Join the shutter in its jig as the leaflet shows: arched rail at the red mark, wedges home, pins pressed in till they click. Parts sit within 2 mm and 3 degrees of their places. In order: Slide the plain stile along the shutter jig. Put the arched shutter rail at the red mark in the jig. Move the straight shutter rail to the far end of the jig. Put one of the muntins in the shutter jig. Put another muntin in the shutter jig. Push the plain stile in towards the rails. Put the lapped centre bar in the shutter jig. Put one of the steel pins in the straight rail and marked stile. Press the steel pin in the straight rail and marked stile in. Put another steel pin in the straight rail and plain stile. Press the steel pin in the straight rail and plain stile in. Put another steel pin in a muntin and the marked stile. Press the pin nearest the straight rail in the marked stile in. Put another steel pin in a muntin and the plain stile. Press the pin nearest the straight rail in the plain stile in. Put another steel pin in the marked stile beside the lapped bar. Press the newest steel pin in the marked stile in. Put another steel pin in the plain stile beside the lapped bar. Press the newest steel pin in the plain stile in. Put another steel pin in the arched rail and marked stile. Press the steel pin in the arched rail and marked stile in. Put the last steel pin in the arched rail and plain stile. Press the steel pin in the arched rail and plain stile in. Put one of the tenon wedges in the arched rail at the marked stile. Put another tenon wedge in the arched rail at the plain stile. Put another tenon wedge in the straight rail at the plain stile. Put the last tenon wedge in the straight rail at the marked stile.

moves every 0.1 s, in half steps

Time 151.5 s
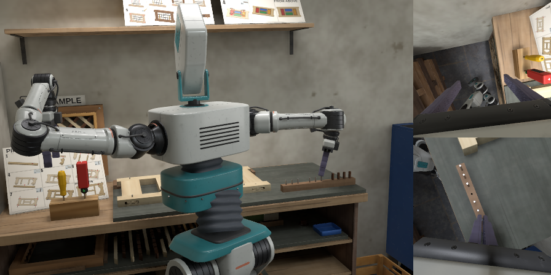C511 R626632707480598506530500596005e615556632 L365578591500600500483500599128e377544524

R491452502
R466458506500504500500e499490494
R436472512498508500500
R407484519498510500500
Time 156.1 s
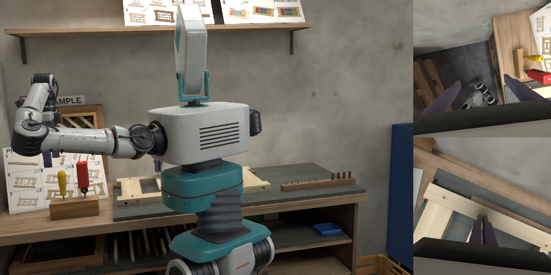C511 R433632747490598518588500547005e511566710 L365578591500600500483500599128e377544524

R500510500
R500510500
R500510500
R500510500
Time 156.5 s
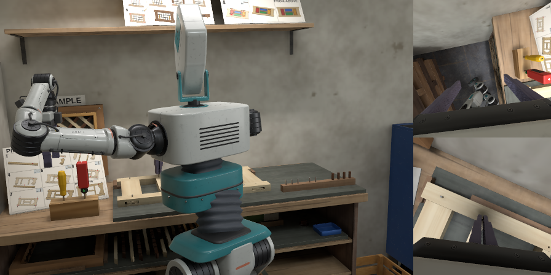C511 R433634747490598518588500547005e511567710 L365578591500600500483500599128e377544524

R500508500
R500508500
R500506500
hold
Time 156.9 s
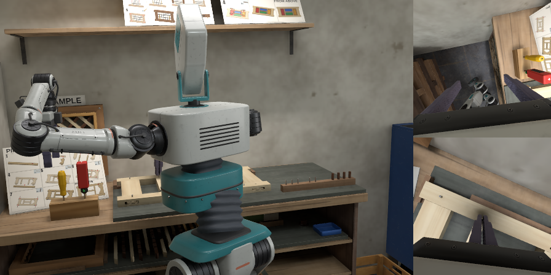C511 R433636747490598518588500547005e511568710 L365578591500600500483500599128e377544524

hold
R500504500500502500513
hold
R500502500
hold
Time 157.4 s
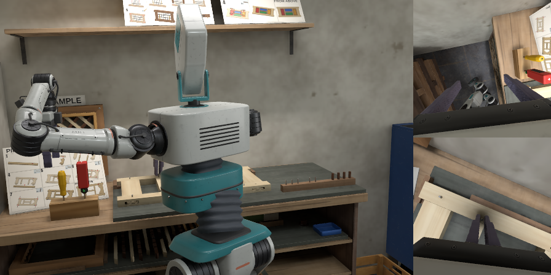C511 R433636747490598518589500546018e511568710 L365578591500600500483500599128e377544524

hold
hold
R500494500
R500486500
R503480503
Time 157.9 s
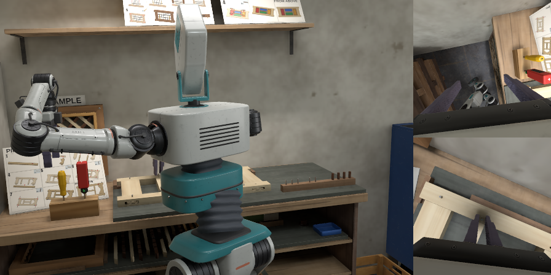C511 R433635747490598518589500546018e511567710 L365578591500600500483500598128e377544524

R510482509
R514494511
R512510509
R507522504
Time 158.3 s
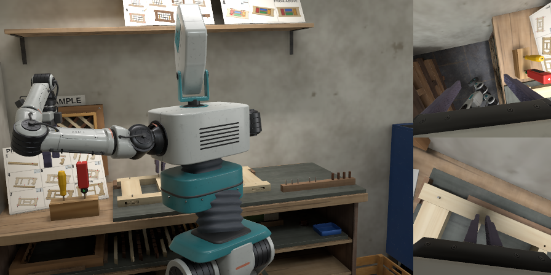C511 R436634749490598518589500546018e513567711 L365578591500600500483500599128e377544524

R502528500
R502532500
R504536501
R504538501
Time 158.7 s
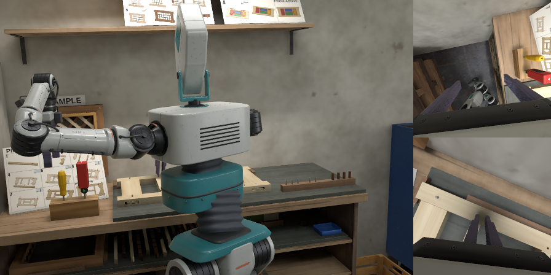C511 R436636749489598519589501546017e513568711 L365578590500600500483500599128e377544524

hold
R504528501
R504522501
R504512501
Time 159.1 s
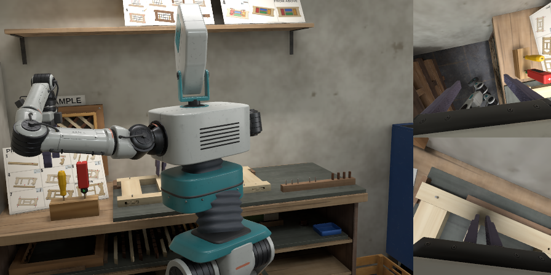C511 R436636749489598518589501546018e514568711 L365578590500600500483500599128e377544524

R502500500
R502492500
R502488500
R500488498
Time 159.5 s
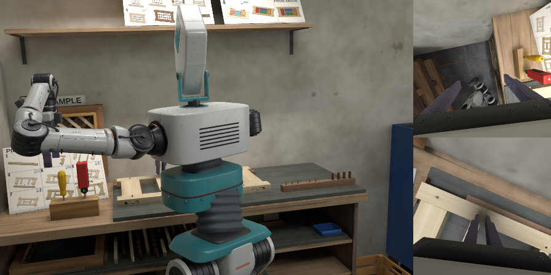C511 R436635749490598518589500546018e513567711 L365578591500600500483500599128e377544524

hold
hold
hold
R507492497
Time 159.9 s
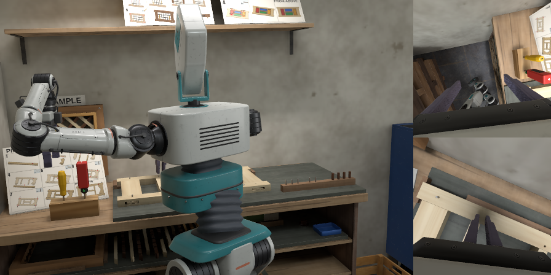C511 R436634749490598518589500546018e513567711 L365578591500600500483500599128e377544524

R520486494
R544484488498502500500
R570486482496504499500
R595492473496504499500
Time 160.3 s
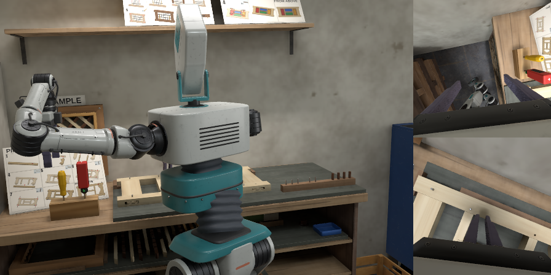C511 R448630746491598518589501545018e524566714 L365578591500600500483500599128e377544524

R613496467494504499500
R619498464495506497500
R622502463493506496500
R624502461493506496500
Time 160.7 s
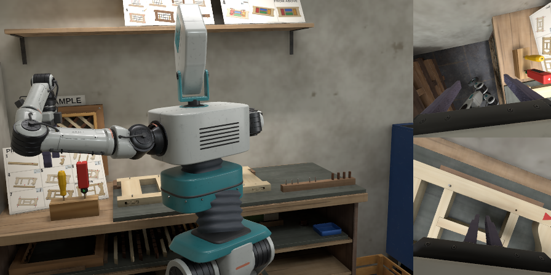C511 R474630738492599515591501541018e550566714 L365578591500600500483500599128e377544524

R624502461494506499500
R624502463494506499500
R624500463493506496500
R624500461493506496500
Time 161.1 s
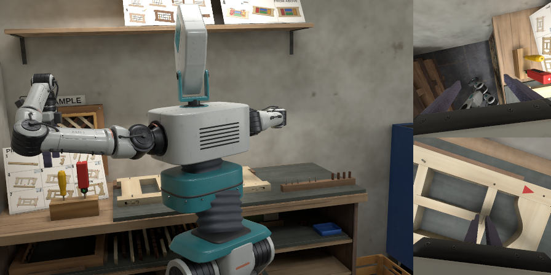C511 R501630730494599512593501537018e575563706 L365578591500600500483500598128e377544524

R624502463493506496500
R624502463495504497500
R622500463495504497500
R622500463495506497500
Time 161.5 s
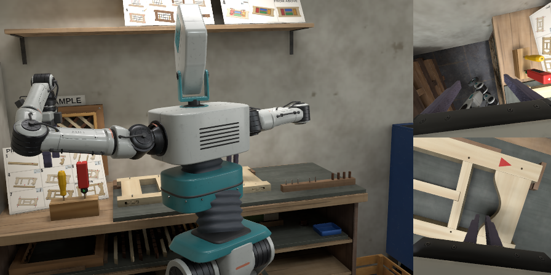C511 R528630722496600509594501533018e597557688 L365578591500600500483500598128e377544524

R622500463494506499500e570468395
R622500463492506498500e561472389
R621500465495506497500e546476392
R622500463495506497500
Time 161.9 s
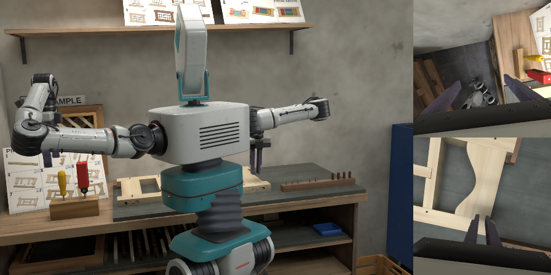C511 R555630714497600505596501529018e611550663 L365578591500600500483500599128e377544524

R619500464495506497500
R621500465495506497500
R617500464495506497500e507482409
R608500468497504497500e501490424
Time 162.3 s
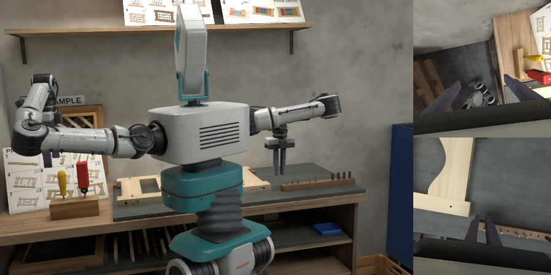C511 R581630706498600502597501525018e614545641 L365578591500600500483500598128e377544524

R593500473497504497500e499496442
R577502479
R559504483497502497500
R538502488499502498500
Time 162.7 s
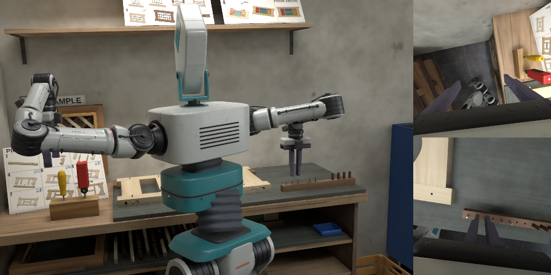C511 R596631701499600500597500523018e614544631 L365578591500600500483500599128e377544524

R522502493
R511502496
hold
hold
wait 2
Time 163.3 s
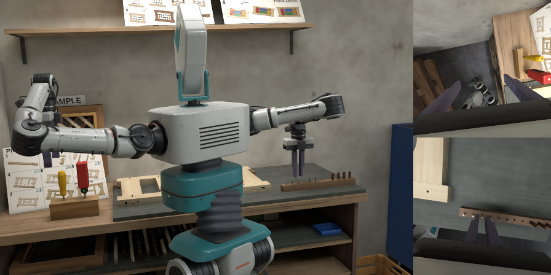C511 R598631700500600500597500523018e614544629 L365578591500600500483500599128e377544524

R500510500
R500520500
R500520500
R500516500
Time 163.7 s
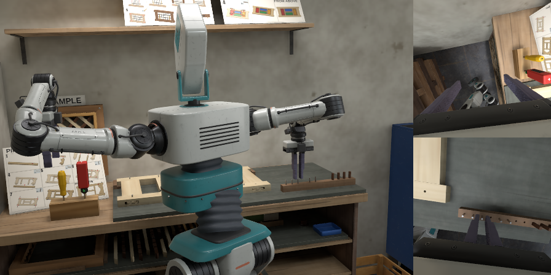C511 R598634700500600500597500522018e614544630 L365578591500600500483500599128e377544524

R500510500
R500504500498500500500
hold
R500500500500500500482
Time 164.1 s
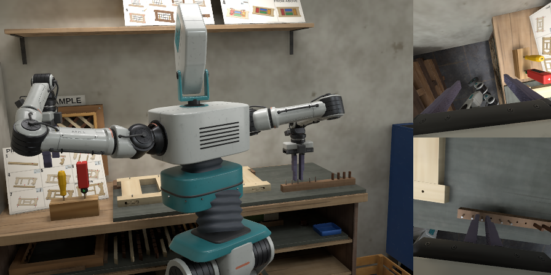C511 R598635701500600499597500522018e614544631 L365578591500600500483500599128e377544524

hold
hold
hold
hold
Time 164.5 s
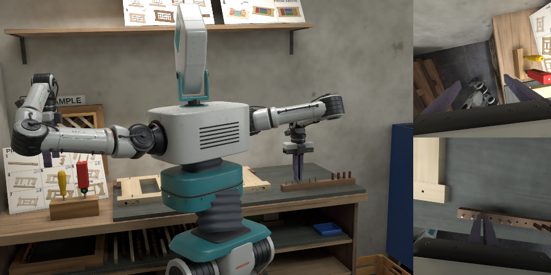C511 R598635700500600500597500522005e614544631 L365578591500600500483500599128e377544524

hold
hold
hold
R500486500
R500472500
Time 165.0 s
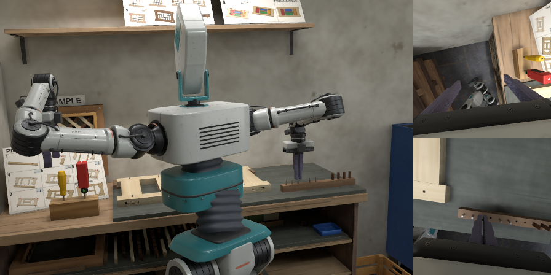C511 R598633700500600500597500522004e614544631 L365578591500600500483500599128e377544524

R498460500e498498491
R489452502
R465458510
R434472517500498500500
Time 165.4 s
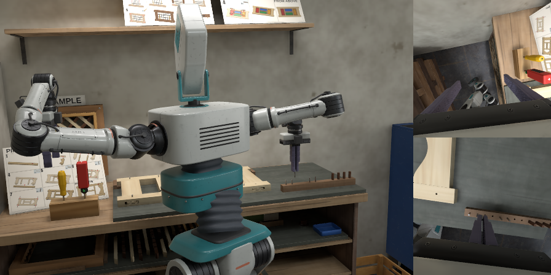C511 R593624702500600500597500523004e613542630 L365578591500600500483500599128e377544524

R405486527500494500500
R385496533498494500500e502510587
R375502532500494500500e497520600
R371504531501494502500e490522604
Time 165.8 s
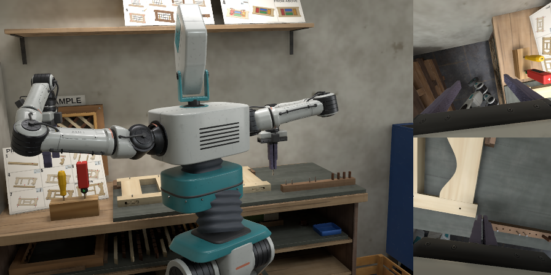C511 R567623709501600500596499527004e613544648 L365578591500600500483500599128e377544524

R371504523500494502500e480526612
R370504519500494502500
R370506512500494502500
R369506506500494502500
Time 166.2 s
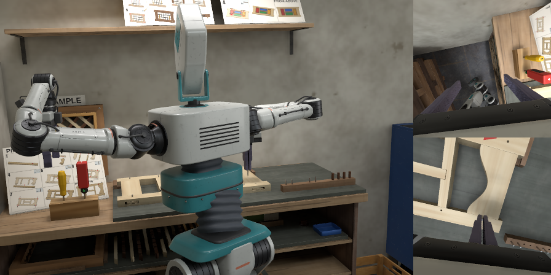C511 R539624712501600499595500532004e606551674 L365578591500600500483500599128e377544524

R371504498502494500500
R370504492502494500500
R370504484500494502500
R370504476500494502500
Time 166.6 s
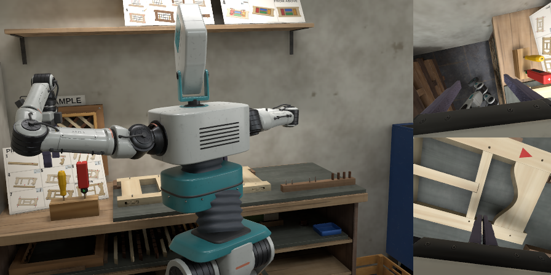C511 R510625709501600499593499536004e587561697 L365578591500600500483500599128e377544524

R372504466501492502500e382536573
R376504459500492502500e379526560
R378502453500494502500e370522547
R381504447500494500500e369524535
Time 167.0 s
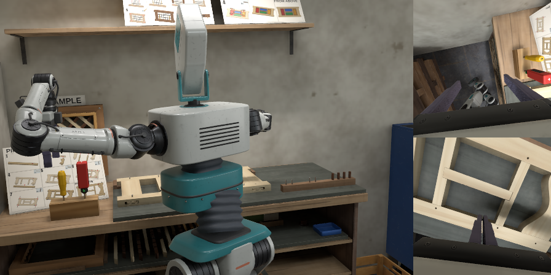C511 R483626700501600500591499541004e560568712 L365578591500600500483500599128e377544524

R381504445500494500500e367518522
R383504446500494502500
R396504453501494502500
R409506458501494502500
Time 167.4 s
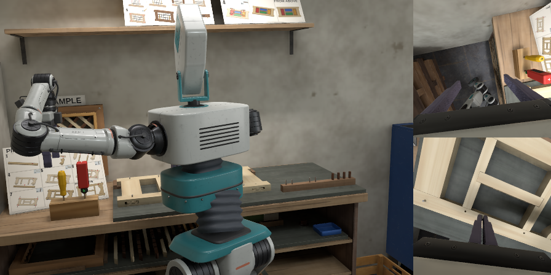C511 R459627689502600500590499544004e531571714 L365578591500600500483500599128e377544524

R428508467
R444510475500496502500
R464512485
R481512492
